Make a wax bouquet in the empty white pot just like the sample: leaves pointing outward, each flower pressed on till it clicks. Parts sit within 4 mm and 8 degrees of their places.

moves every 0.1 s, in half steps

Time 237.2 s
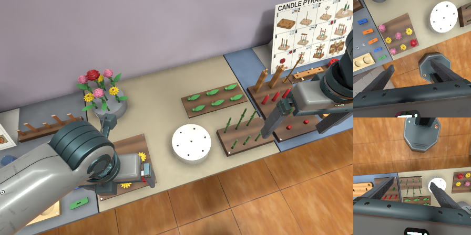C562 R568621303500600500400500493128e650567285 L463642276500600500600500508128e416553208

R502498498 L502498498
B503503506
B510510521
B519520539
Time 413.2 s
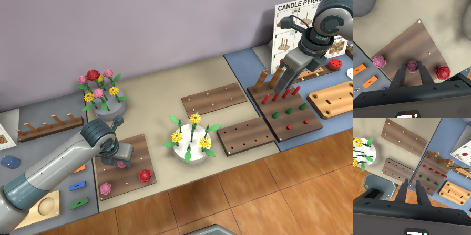C562 R582642351500600501582500557026e652581302 L444696307500600500599500483040e389626241

L500480498500500498492
L504460497
L514426502
L531400507500502500500e517450530
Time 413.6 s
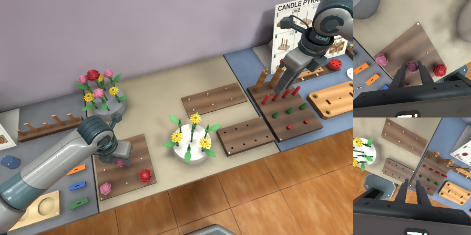C562 R582642351500600501582500557026e652581302 L445689307501600500599499483040e389624241

L557384515e530440552
Re496498503 L579382524e547436568
L597390527500502502500e561442580
L610398532500504500500e574442588
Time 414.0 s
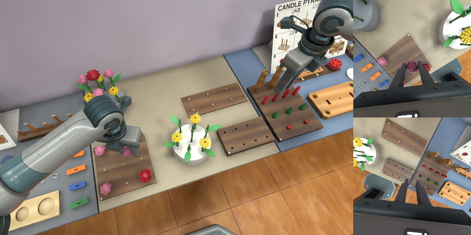C562 R582642351500600501582500557026e652580302 L457672311500600500598500482040e395615250

L621406534500504500500
L625412535
L629420537500502500500
L631424536500504500500
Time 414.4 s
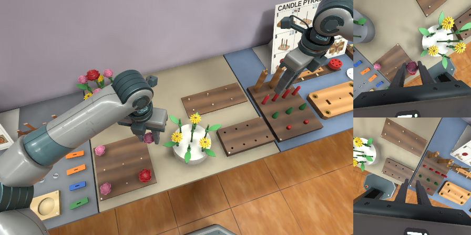C562 R582642351500600501582500557026e652580302 L476658317500600500598500480040e408606263

L633428538
L633432538
L635438538502504500500e622456566
L639444537e626440555
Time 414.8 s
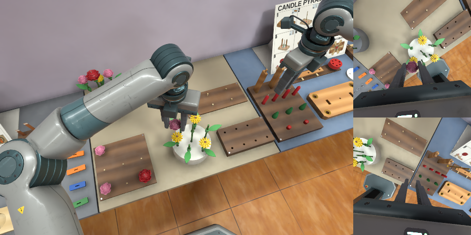C562 R582642351500600501582500557026e652580302 L498648323500600499598500478040e427599276

L640458539e629436547
L635474538502502498500e626450541
L614504533502502498500
L587528525
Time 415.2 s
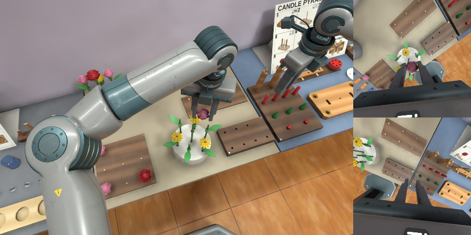C562 R582642351500600501582500557026e652580302 L518645329500600499597500477040e446590283

L553542516
L527544506
L510534500
L504524497
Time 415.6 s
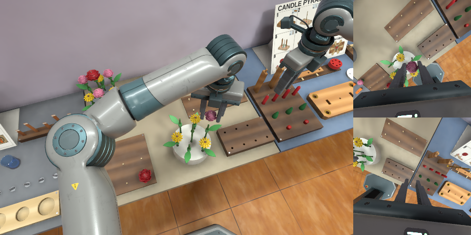C562 R582642351500600501582500557026e652580302 L523651331500600500597500477040e452594285

hold
hold
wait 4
L497498496
hold
